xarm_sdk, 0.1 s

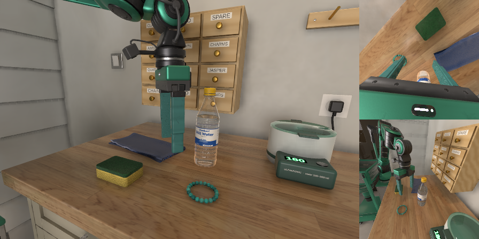R 550 -581 94, 1 -3 -100, 74 68 -2, 95. Camera 199 -765 233, 88 41 -22, 43 -90 3
arm.set_servo_cartesian([550.3, -581.3, 94.1, -179.1, 1.8, 132.6])
arm.set_gripper_position(631)

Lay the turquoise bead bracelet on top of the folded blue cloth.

arm.set_servo_cartesian([533.9, -628.5, 84.4, -179.8, 0.9, 137.1])
